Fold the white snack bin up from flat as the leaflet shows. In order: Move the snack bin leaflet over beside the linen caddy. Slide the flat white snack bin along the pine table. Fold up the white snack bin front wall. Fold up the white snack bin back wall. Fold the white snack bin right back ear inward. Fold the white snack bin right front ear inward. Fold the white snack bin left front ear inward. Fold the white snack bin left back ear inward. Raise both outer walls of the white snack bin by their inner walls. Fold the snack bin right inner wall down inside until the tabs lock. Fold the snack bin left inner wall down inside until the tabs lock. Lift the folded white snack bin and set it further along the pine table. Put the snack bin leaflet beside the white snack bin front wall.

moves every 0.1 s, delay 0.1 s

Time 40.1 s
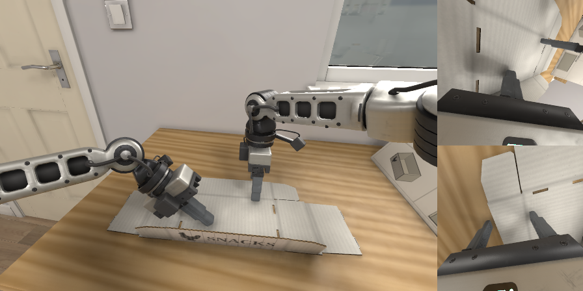C529 R524589354499600496487496401081e567519300 L496587327570571495571430490000e398546290

R499502492 L500521504
hold
hold
R498498495
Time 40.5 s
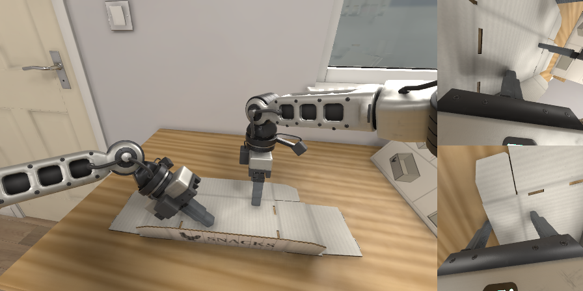C528 R524589352500600497486497401083e569519300 L496588327571570494569429490000e398547290

R498494494
R498490493
R497488493497499500507
R496485490
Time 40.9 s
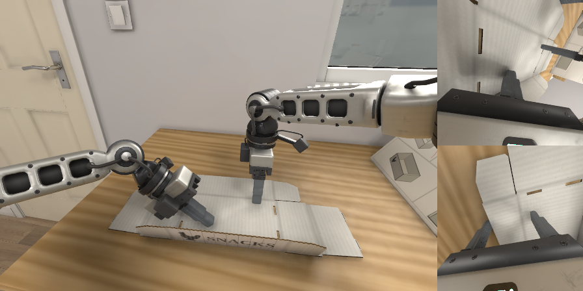C528 R524586352500600498486498401083e570517299 L496588327571570493569429490000e398547290

R496484488e503486495
R495484484
R495485481
R495488478
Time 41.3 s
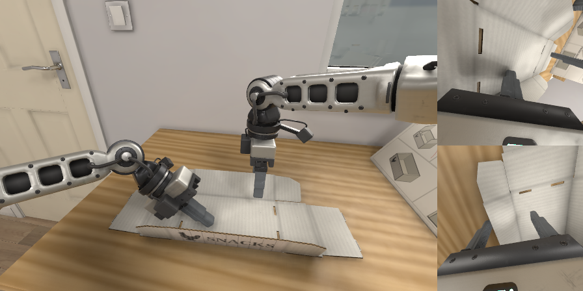C528 R524577347500600498486498401083e572510296 L496588327571570493569429490000e398547290

R494492476
R494497474
R494501474497499501490
R495507476
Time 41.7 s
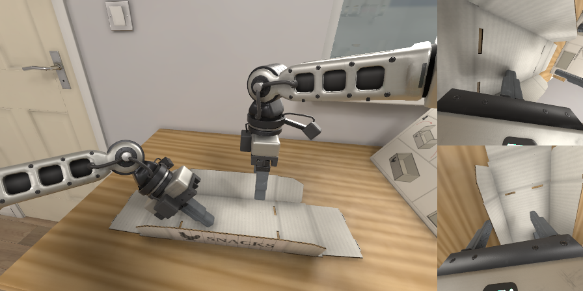C528 R522572338501600498486499401082e577505293 L496588327571570493569429490000e398547291

R495512479
R496516482496499501492
R496520485
R497522489
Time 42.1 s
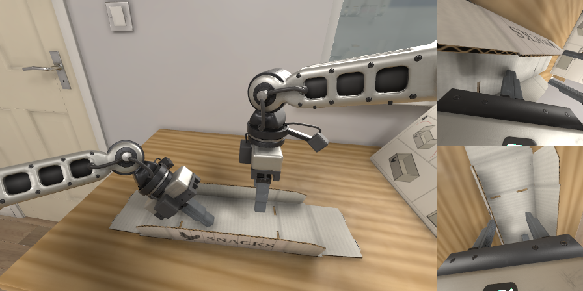C528 R521574330500600498486498401064e579504292 L496588328571570493569429490000e398547291

R497523493e499505502
R499518497
hold
hold
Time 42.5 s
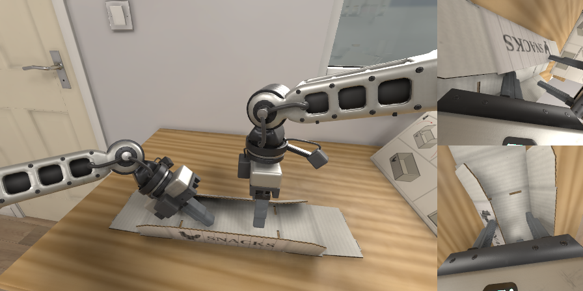C528 R520579326500600498486498401065e579504292 L496588328571570493569429490000e398547291

hold
hold
hold
hold
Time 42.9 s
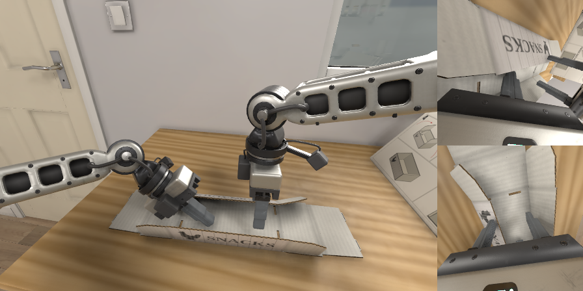C528 R520579326500600497486497401065e579504292 L496588328571570493569429490000e398547291

hold
hold
hold
hold
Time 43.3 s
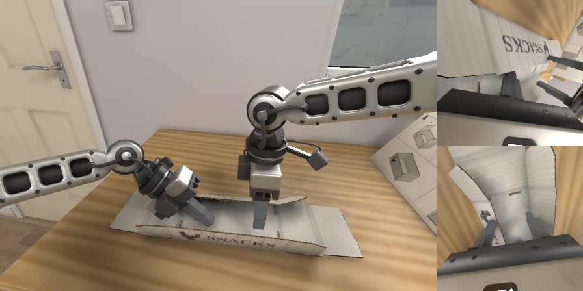C528 R520579326500600497486497401065e579505292 L496588328571570493569429490000e398547291

R506492511498496501500
R512478522499491502500
R518474530501485503500
R521479533502480503460
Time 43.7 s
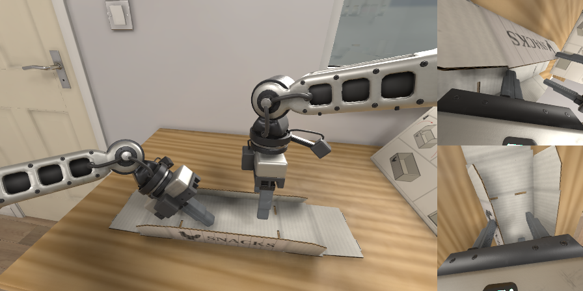C528 R523574330498600497493497400065e581504291 L496587327571570493569428490000e398547291

R524487536503478503460 L500517504
R527494538503478504460 L500514504
R529501537503477504473
R529509533504477504500
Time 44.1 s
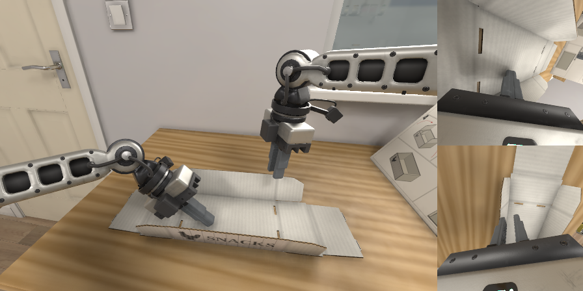C528 R533567345493600500525502403018e584508291 L496587327571570493570429490000e398547291

R527522522504477504500 L500514503
R525533511504478504500e517518498
R521540501504478504500
R516539492504478503500
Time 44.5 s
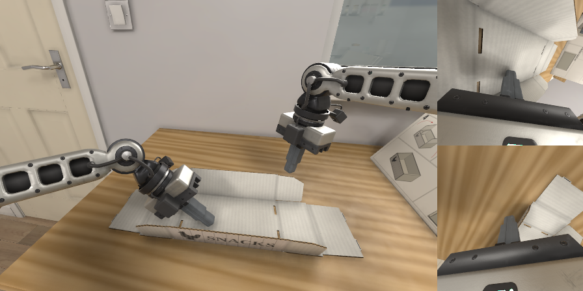C528 R545576354486599502556509418000e589517292 L496588327571571493570429490000e398547290

R506526480503482502500
R497510470502486500500
R491500466502488500500
R488498467501489500500
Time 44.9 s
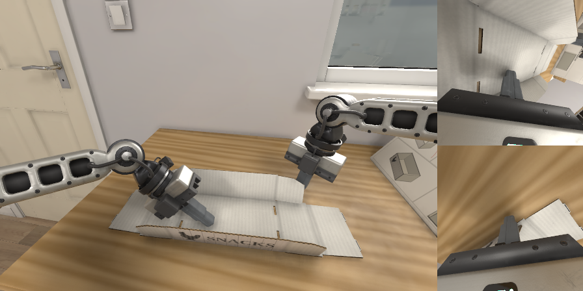C528 R548586346483598503576515437000e599522287 L496588327571571494570429490000e398547290

R482497472501489500500e505493494
R475496478501489500500e496491501
R470498488501489499500
R467500499502488500500 L500514503500499502500
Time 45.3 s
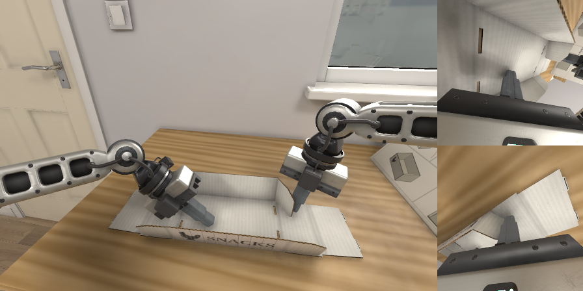C528 R539585332483598503587516453000e600518285 L496588327571571494570429490000e398547291

R470502509501488500500
R475503516501489500500
R482504517502489500500
R489504516502488500500
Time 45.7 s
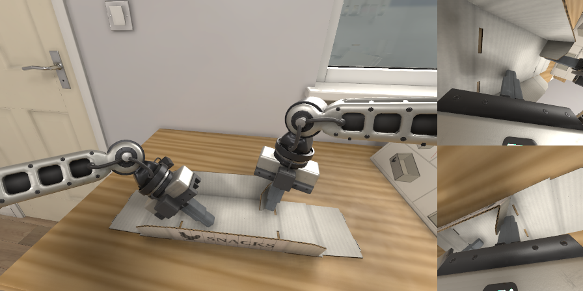C528 R527585336483599502593517468000e593519291 L496588327571571494570429490000e398547290

R494503512502488500500
R497503507502490500500
R500502504501494500500
hold
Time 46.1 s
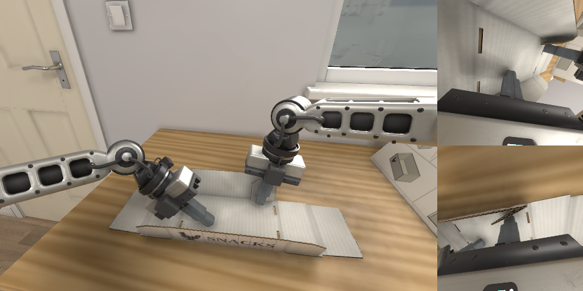C528 R524586340483599503597517486000e588521294 L496588327571570494570429490000e398547290

hold
hold
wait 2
R501503503
hold
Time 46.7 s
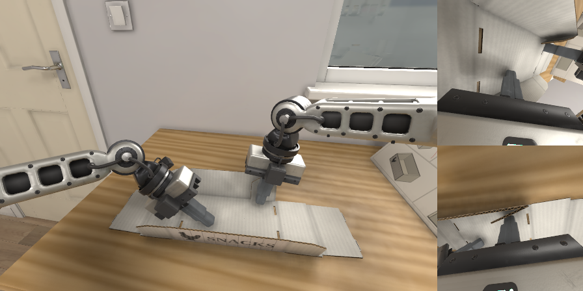C528 R524586340483598502598517487000e588521294 L496588327571570494570429490000e398547290

hold
R500502501
hold
R500502499500500500500
R503500482501500500500
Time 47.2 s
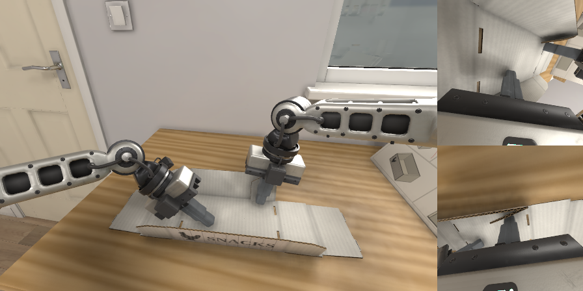C528 R524586340483598503598517487000e588521294 L496588327571570494570429490000e398547290

R507498464503500500500e524488483
R517497460503501500500
R529498465503501499500
R539500475503501499500
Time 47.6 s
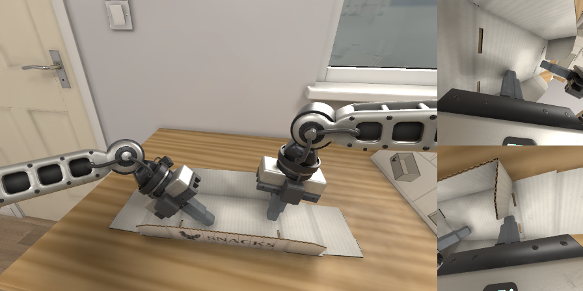C528 R532584324484598508598517487000e602517284 L496587327571570494570429490000e398547290

R545501483502500500500
R543502480502500500500
R537503472503501499500
R521503463503501499500e524506464
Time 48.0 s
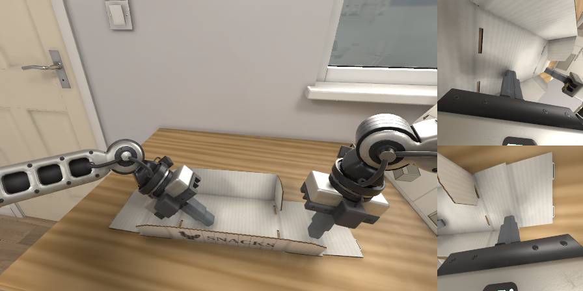C528 R550585314484598513597518487000e618521266 L496587327571570494570429490000e398547290

R504504458502501499500e515503474
R484504468503500499500e501498497
R471505484503500499500e486492521
R477504507
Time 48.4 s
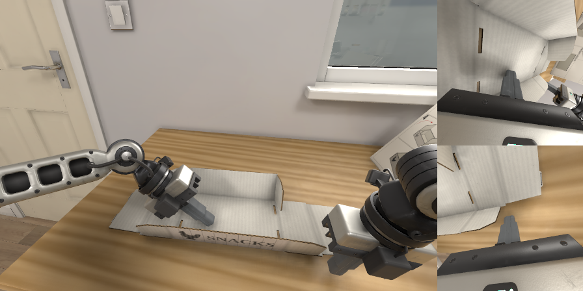C528 R544586300485597519598517487000e619520264 L496587327571570494570429490000e398547290

R493503526
R500500536
R499498538498500501500
R491497536496500501500
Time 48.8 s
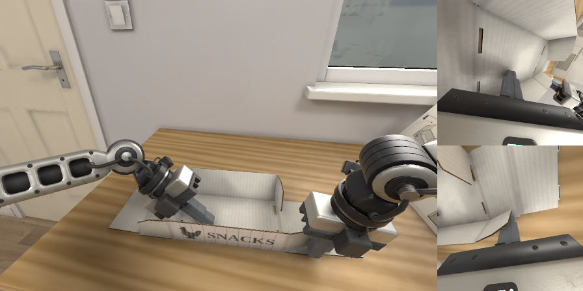C528 R542586313485597517598517487000e614519271 L496588327571570494570429490000e398547290

R482497531494499501500
R474497522494499501500e473494527
R470499512494499501500e471494525
R470502502494499501500
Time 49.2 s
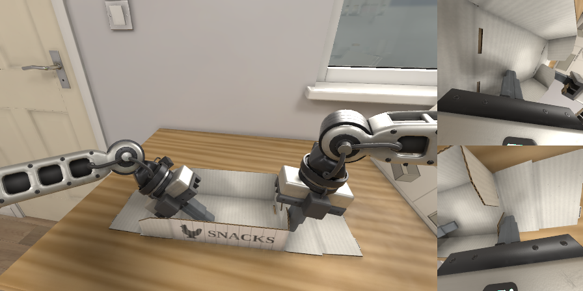C528 R532585322484598508598517486000e603517283 L496588328571570494570429490000e398547290

R472503495494499501500
R478503491494499501500
R484504490495499501500
R491503492
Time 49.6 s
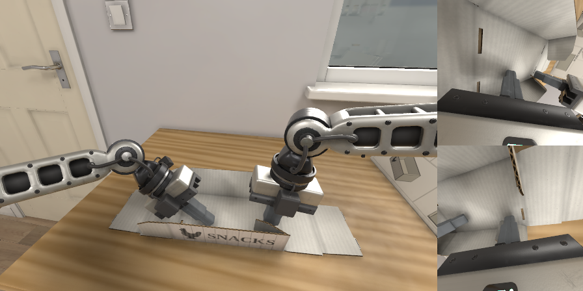C528 R522586319483598499598517486000e595518288 L496588328571570494570429490000e398547290

R496502495
R498501498
hold
hold
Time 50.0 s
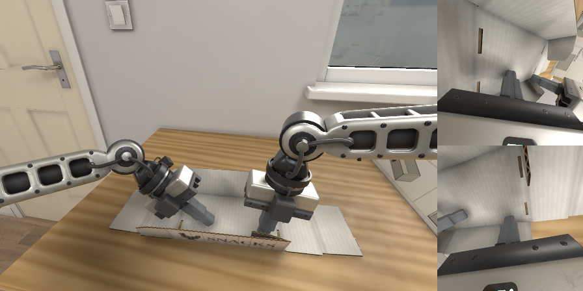C528 R521586317482598499598517487000e595518289 L496588328571570494570429490000e398547290

hold
R498500517502500505500
R495500531505500509500 L499513502
R496504534504500511500 L499508502
R497508530502500510500 L499503502
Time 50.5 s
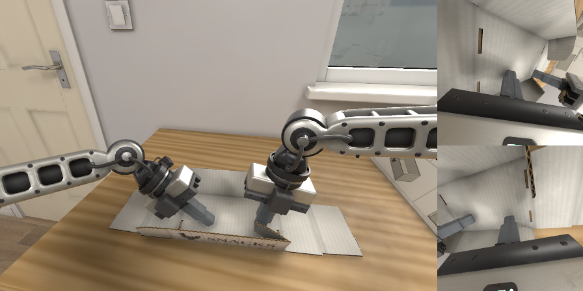C528 R519586325474596503596526488000e596522289 L496587327571570494570429490000e398546290

R499510519501500506500 L500496502
R499510506 L496491502501500502500
R500512500e499502501 L480491503502499506500
R500516500e499502501 L462497504503499511500
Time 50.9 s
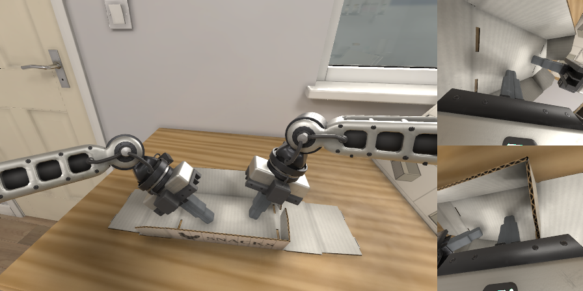C529 R519588332466594504593534488000e596525289 L496585327569572494571430490000e398545290

L455501504504499513500
L454502503504499513500
R500515499 L454501502504498512500e482486482
L454501499504498512500
